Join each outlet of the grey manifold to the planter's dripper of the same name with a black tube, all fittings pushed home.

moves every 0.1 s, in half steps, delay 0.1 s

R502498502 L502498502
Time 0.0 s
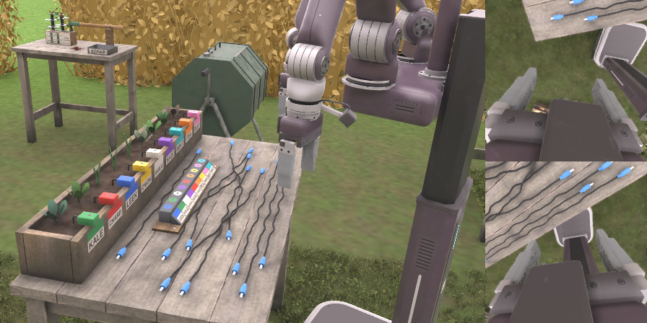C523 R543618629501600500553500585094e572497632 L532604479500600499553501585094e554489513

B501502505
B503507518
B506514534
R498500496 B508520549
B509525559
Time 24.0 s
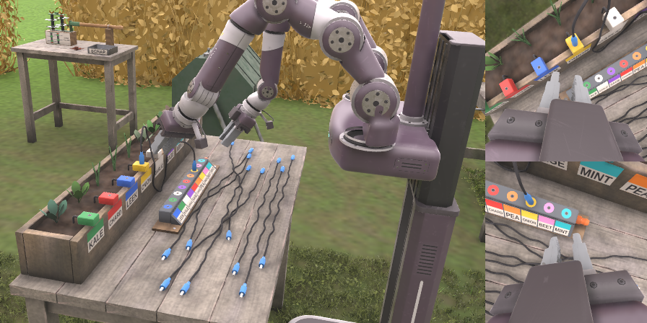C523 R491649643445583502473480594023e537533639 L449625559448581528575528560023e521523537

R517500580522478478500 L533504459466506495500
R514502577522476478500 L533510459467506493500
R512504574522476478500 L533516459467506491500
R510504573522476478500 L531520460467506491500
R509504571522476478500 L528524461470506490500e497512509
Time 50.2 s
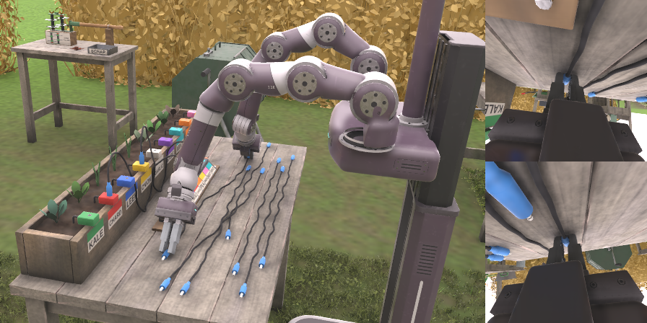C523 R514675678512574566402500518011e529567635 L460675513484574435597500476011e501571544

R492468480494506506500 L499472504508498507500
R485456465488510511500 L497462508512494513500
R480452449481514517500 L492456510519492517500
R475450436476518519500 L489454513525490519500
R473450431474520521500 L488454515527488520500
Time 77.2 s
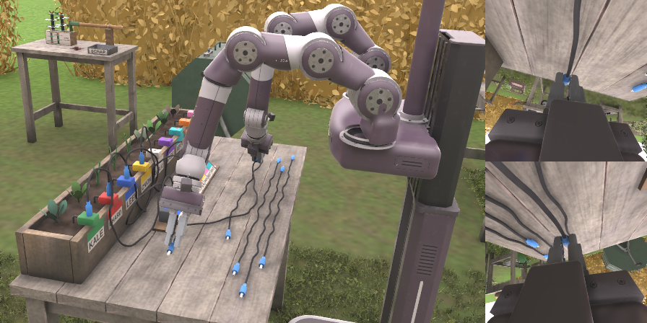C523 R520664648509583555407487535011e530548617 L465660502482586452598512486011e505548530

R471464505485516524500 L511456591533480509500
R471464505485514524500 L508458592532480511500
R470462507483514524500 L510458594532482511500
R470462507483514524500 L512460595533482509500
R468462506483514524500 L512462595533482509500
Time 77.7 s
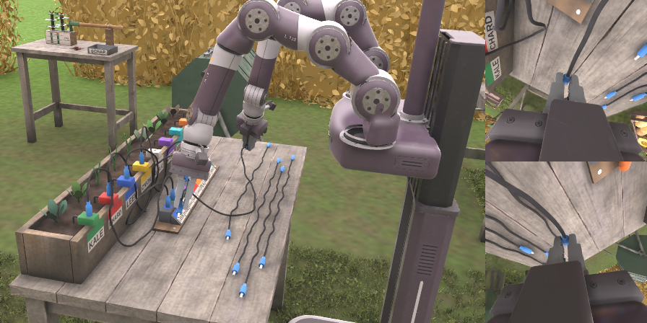C523 R511654649495591540418473551011e537536625 L467648528479595475597524509011e512532538

R466462505483514524500 L509462596532482511500
R466462505483514526500 L510464601532482511500
R464462507483514526500 L511466603532482511500
R462462506481514523500 L512466606532484511500
R460460505481512523500 L511470608533484509500
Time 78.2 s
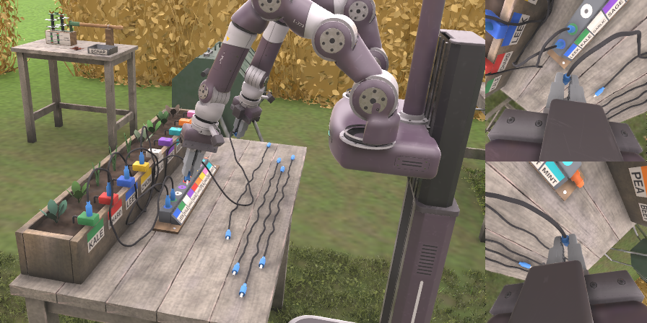C523 R501644651477594527434465566011e545528630 L469638555471596499590527533011e520523546

R460460505481510525500 L511472608533484509500
R458460506481510525500 L513476608532484511500
R456458506479510523500 L514478611530484510500
R451458506478510522500 L514484613530484510500
R447460505477508524500 L513488615528486510500
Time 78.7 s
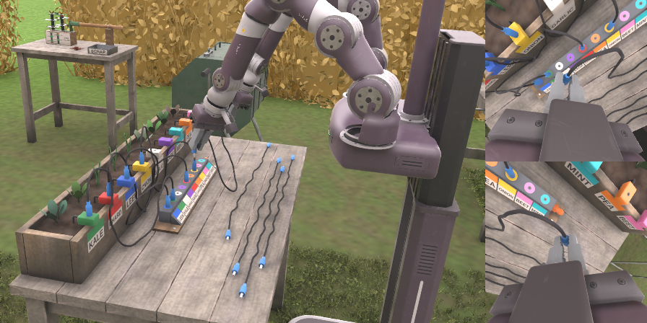C523 R489633653459590513450466580011e549523635 L471630585461590521581523554011e526519556

R445460506477506524500 L511492614526486509500
R443458506478504522500 L509496613528484510500
R439460506476502521500 L508506611526484509500
R430464505473500522500 L505514608525484509500
R424478505474498521500 L504530599525482509500
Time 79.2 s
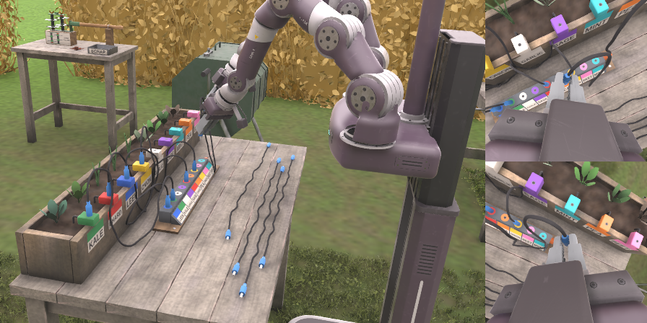C523 R473623655441581496461476589012e546520642 L473629616449578535570514570011e531526571

R423492507474496519500 L503546590523480508500
R431516504472496514500 L500562572519478507500
R445540500474494508500 L499574552518478504500
R465552496480494504500 L497576533514482503500
R484550497487498502500 L499568516508486503500
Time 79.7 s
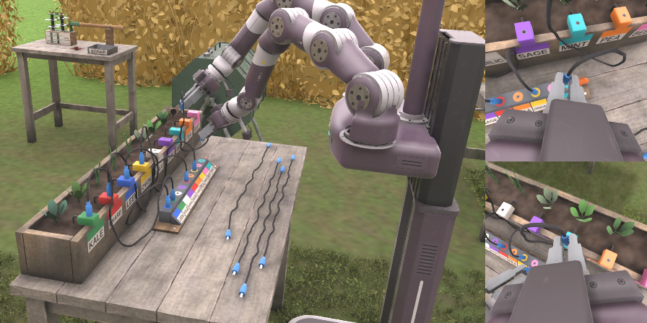C523 R453625656432569474459495591012e536534651 L472643638438568538554503584011e533546587

R495536496 L501548504504492501500
R499522496500500500500 L501526498
L501510496
R503500497
hold
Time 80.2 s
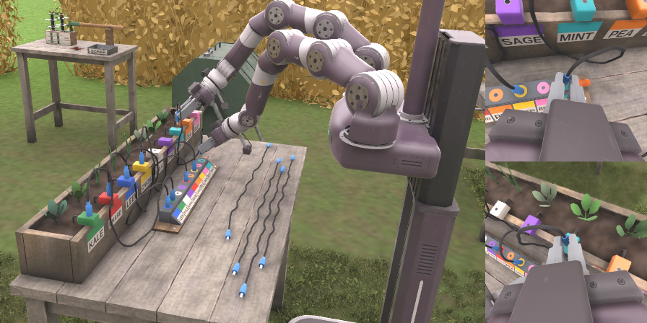C523 R450634656432567469458500591012e532544653 L472655641435566536549500587011e533558590

hold
R501498498
hold
L501498496
L500500494
hold
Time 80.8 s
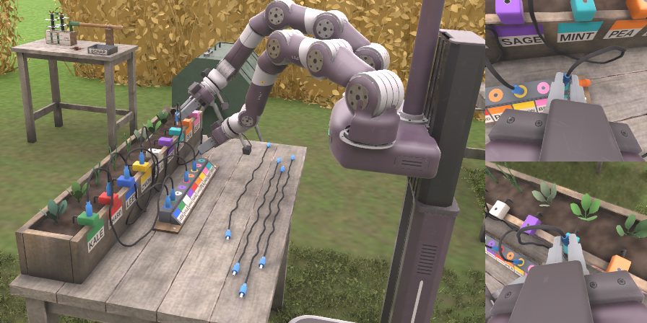C523 R450634656432567469458500591012e532544653 L472655641435567536549500587011e532558590

hold
hold
R501500496 L502498501
R499502496 L503500503
R498506495 L505504504
R498510493 L504508501
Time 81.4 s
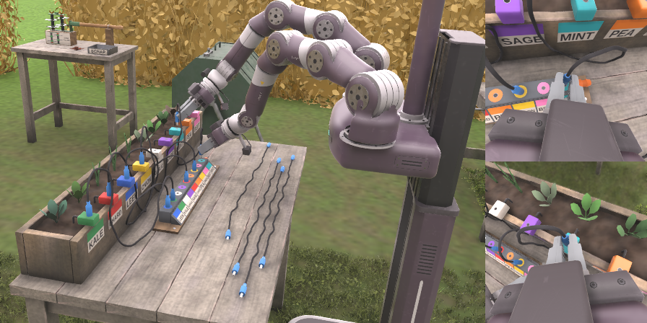C523 R450635656432567469458500591012e532545653 L472656641435566536548500587011e533559591

R500512494 L503510499
R501512496 L503510499
R503514499 L503512499
R503514497501500498500 L503514497498500499500
R503508497
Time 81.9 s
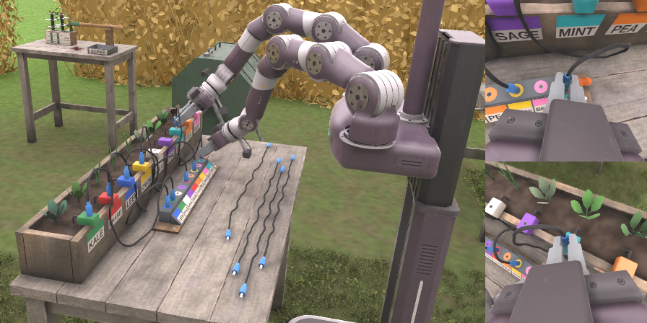C523 R450638655432567469458500591011e531547653 L472659642435567536548500587011e533562591

hold
R503506497
L501506496
R503508497
R505516498499500496500
R506524496 L501506496
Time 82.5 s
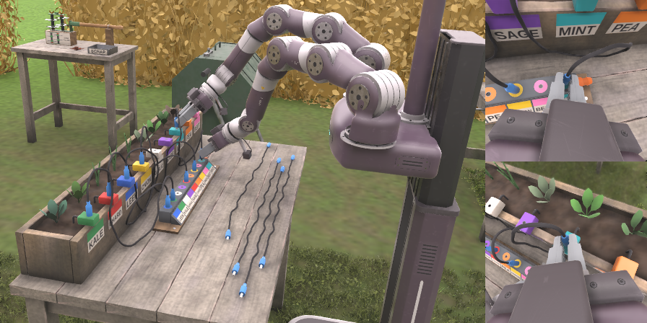C523 R450639655432567469458500591011e531548653 L472659642434566536548501587011e532563591

R506528496500500494500 L501508496
R506532496
R506534494501500492500 L501514496499500496500
R506530494 L502520494498500495500
R506532494501500490500 L502524494496500494500
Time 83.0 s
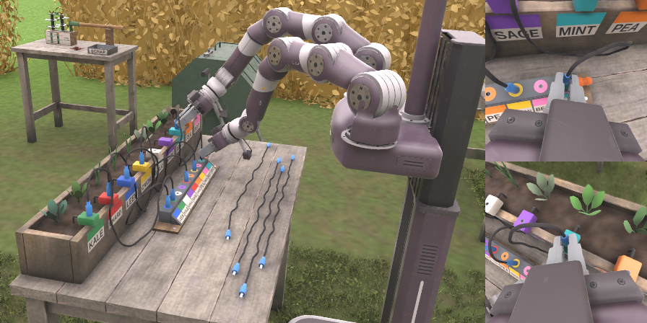C523 R450641655432566469458501591011e530551654 L472659642434566536548500588011e532563591

R506534494 L502526494
L503528492
R504532495 L503530492496500492500
R504522495500500494500 L503532492
R501510496499500496500 L503534492
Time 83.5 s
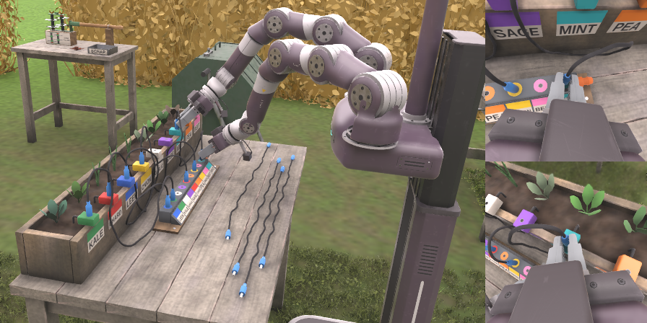C523 R450641655432567469459500591012e530551654 L472660642434566536548500588011e532565591

R499500496501498498500 L505534491
R499494497500498500500 L507532492
R499492497 L506524494
L506516496498502495500
L506506496
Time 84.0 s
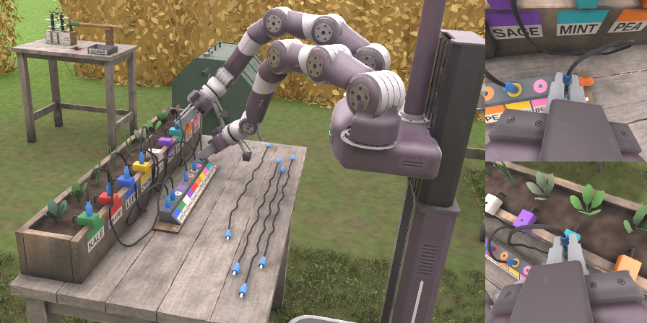C523 R450641655433567469458500591011e530550654 L472661642434566536548501588012e532564592

R501492496 L503500497501502498500
L503498497
hold
hold
R501494496499500502512 L506506496499500497500
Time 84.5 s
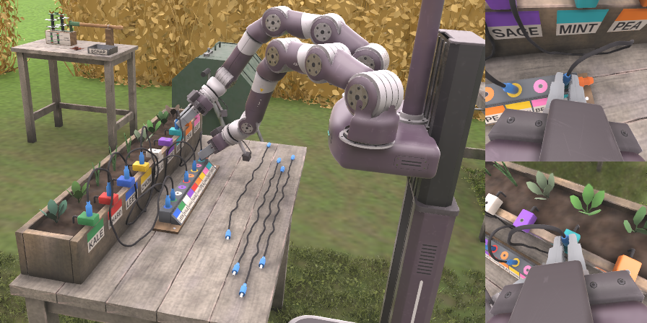C523 R450641655433567469458500591011e531549654 L472661642434566536549500587012e532564591

L506514494498500495500
R503498497 L506520494496500494500
L507524492
L507528492496500492500
L507532492
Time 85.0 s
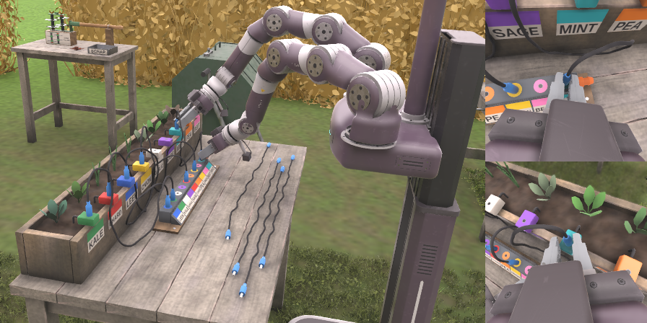C523 R450640655432567469458500591023e530549654 L472661642434566536548500588012e532564591

L508534490494500492500
L508536490
hold
hold
R497500501 L507528492496502492500
L506518496498502495500
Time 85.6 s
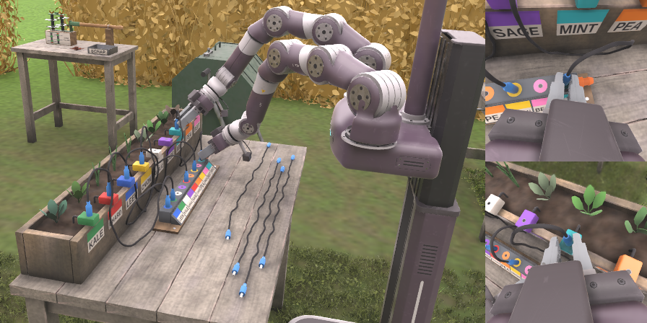C523 R450640655432567469458500591023e530550654 L472661642434566536548501588012e532565592

L503508497498500495500
L503502497499500496500
L503500499
hold
hold
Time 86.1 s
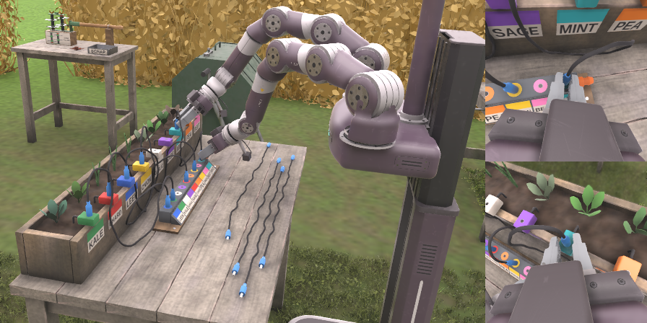C523 R450641655432567469458500591023e531549654 L472661642434567536548500588012e532564591

L503500499502500501500
hold
hold
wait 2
R501498496
R502500494
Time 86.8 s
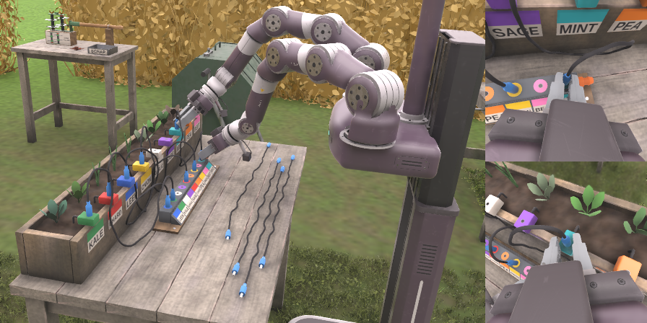C523 R450641655432567469458500591023e531549654 L472661642434566536548500588012e533564591

hold
hold
hold
L503500499501500498511
hold
L503498499500500500500
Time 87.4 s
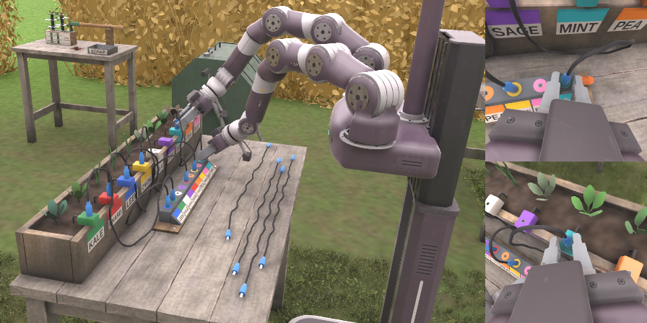C523 R450641655432567469458500591023e530549654 L472661642435566536548500588023e533564591

hold
hold
hold
L499498497
L496496499
L494496498501500498500
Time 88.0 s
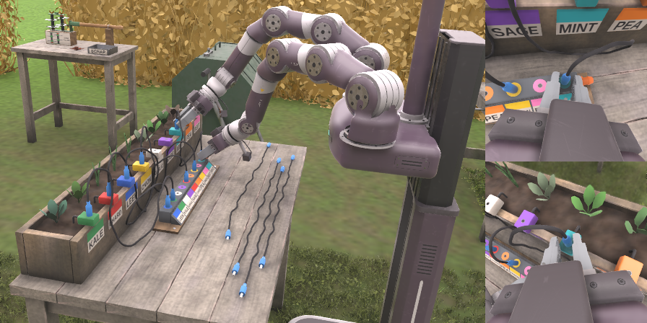C523 R450641655432567469458500591023e530549654 L472661642434566536548500588023e532564591

L494496498
hold
hold
L503498499500500500484
hold
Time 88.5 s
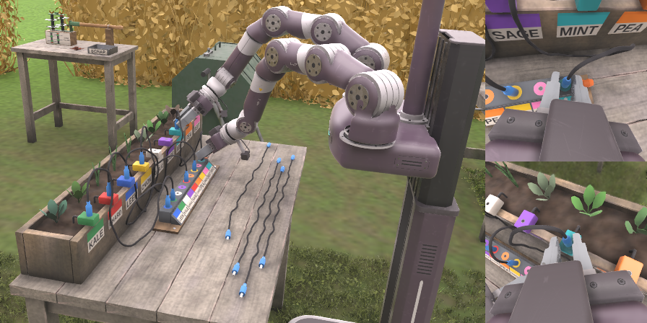C523 R450641655432567469458500591023e530549654 L471661642435567536548499588013e532564591

hold
hold
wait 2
L502504494498500499500
L505510493497500497500
L505514493
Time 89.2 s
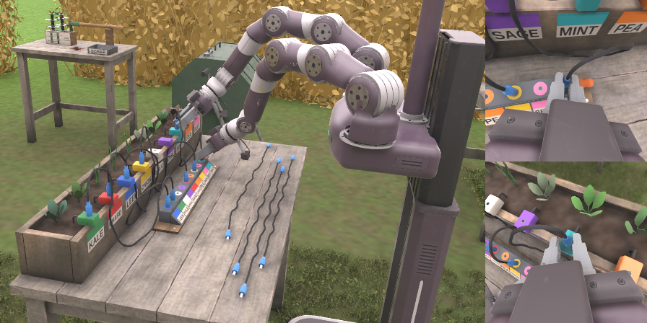C523 R450641655432567469458500591023e530549654 L471661642435567536548500588012e532564591

R501498498 L503514492497502497500
L503516492497516497500
L503516492498530495500
L503516492495534496500
L503516492494536498500
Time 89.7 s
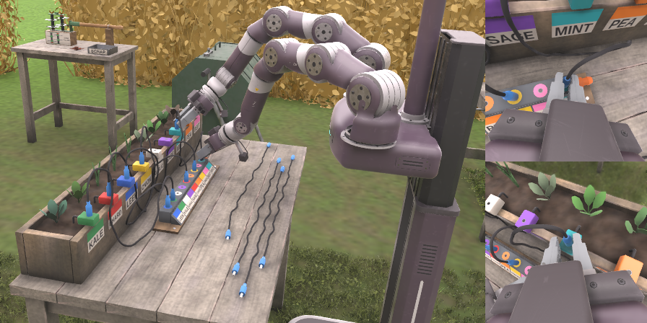C523 R450641654432567469458500591023e530550654 L471661642440567544559499581012e529564588

L503514492496536499500
L503514492494530498500
L503514492494504498500
L503514492496476499500
L503514492496464499500
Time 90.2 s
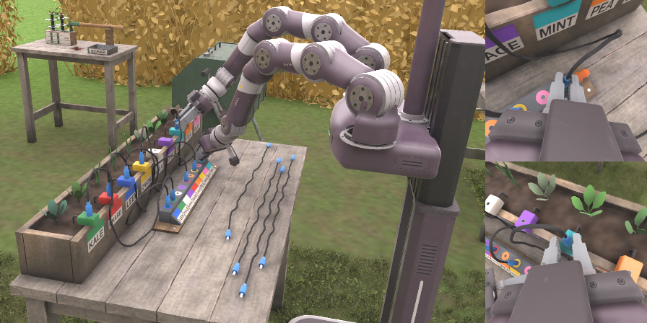C523 R450641655432567469458500591023e530550654 L471661642453568557577500564012e524563583

L503514492497464497500
L503514492499464496500
L503514492499470496500
L503514492499496496500
L503514492499522497500
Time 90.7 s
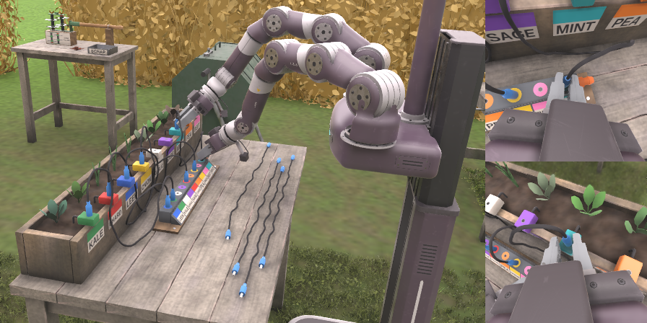C523 R450641655432567469458500591023e530550654 L471661642437568538552500586012e531565590

L503514492497532497500
L503514492494530498500
L501514490494504498500
L501514490494476498500
L501514492496464499500
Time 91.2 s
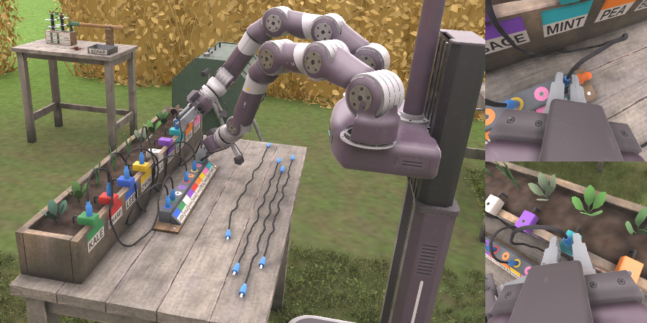C523 R450641655432567469458500591023e530550654 L471662642445568549567500574012e527564586

L503512492499466497500
L502508494501480498500
L501504496503494499500
L499498496502498501500
L499492496
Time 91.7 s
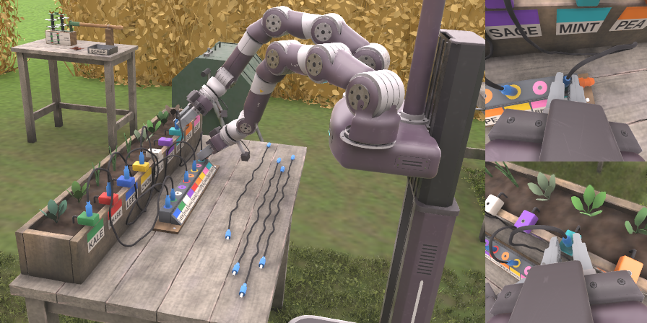C523 R450641655432567469458500591023e530549653 L471662642436568536549500587011e532565591

hold
L499492496501500503500
hold
hold
L500500494498498499500
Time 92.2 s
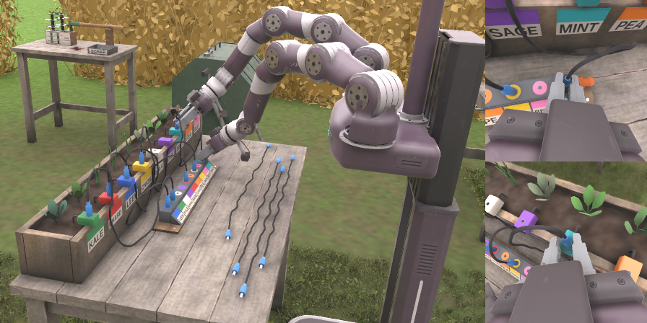C523 R450641655432567469458500591023e531549653 L471662642436567536549500587011e532565591

L503510492497498497500
L503514492
L503514492497502497500
L503516492497516497500
L503516492497530497500
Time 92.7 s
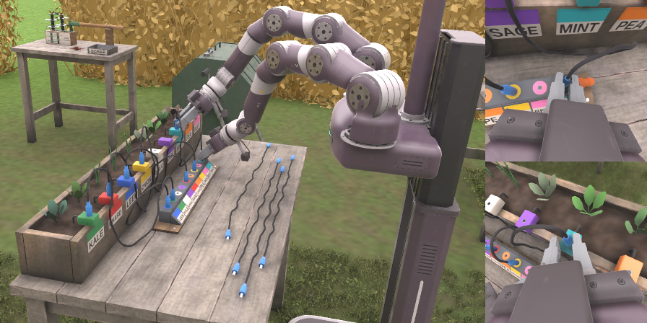C523 R450640654432567469458500591023e530549653 L471662642436568536549500587011e532565591

L503516492497534497500
L503516491496530499500
L501516490494504498500
L501514490494476498500
L501516492497464497500
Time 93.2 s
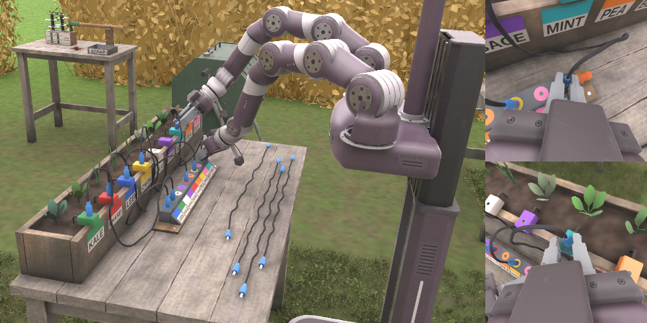C523 R450641655432567469458500591023e530550654 L471662642445567550567500574012e528565586

L503514492498466495500
L502510494501480498500
L502506494
L499500496502500501500
L499494496
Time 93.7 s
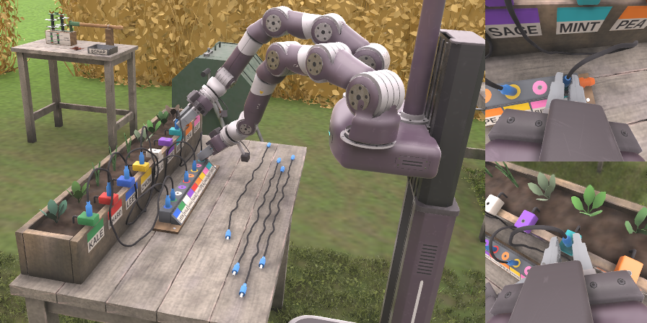C523 R450641655432567469458500591023e530550653 L471662642435567536549500587012e532566591

hold
hold
hold
L499494496499498502511
hold
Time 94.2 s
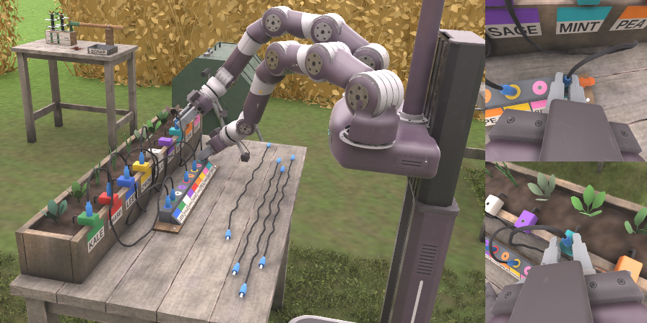C523 R450641655432567469458500591023e531549653 L471662642436567536549499587012e532566590

hold
hold
R506494500 L505494498
R512488502 L511486493
R525476507503500499500 L522476484500502500500
